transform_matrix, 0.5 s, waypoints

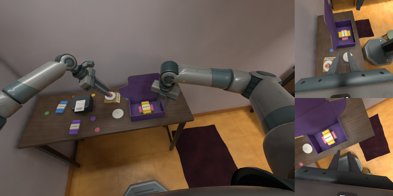R 539 -171 205, 9 0 -100, -55 -83 -5, 30. L 672 127 228, -1 -51 -86, -100 0 1, 29. Base. Camera 133 -13 804, 62 -11 -78, -18 -98 0
right matrix: 0.829 -0.552 0.085 0.539 -0.554 -0.832 -0.002 -0.171 0.072 -0.046 -0.996 0.205; gripper: 0.030
left matrix: 0.006 -1.000 -0.010 0.672 -0.861 0.000 -0.508 0.127 0.508 0.012 -0.861 0.228; gripper: 0.029
base: 0.000 0.000 0.000

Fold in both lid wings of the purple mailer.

right matrix: 0.157 -0.987 0.018 0.670 -0.988 -0.157 -0.004 -0.239 0.007 -0.017 -1.000 0.251
left matrix: 0.006 -1.000 0.002 0.724 -0.864 -0.006 -0.503 0.093 0.503 0.001 -0.864 0.195
